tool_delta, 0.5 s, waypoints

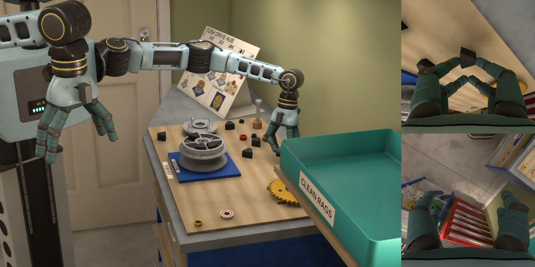R -226 414 876, 0 100 0, 72 0 70, 112, tips 19 -66 131, 19 66 131, -19 66 131, -19 -66 131. L 250 726 1490, -12 98 -17, 81 0 -59, 24, tips 18 19 130, 19 -21 131, -19 -7 127, -19 7 127. Base. Camera 785, 0 41 91, 100 0 0

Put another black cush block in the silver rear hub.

R501500500500500500500 L409371448515499572485t500490497i500516495m500502499r500498499 B500500500
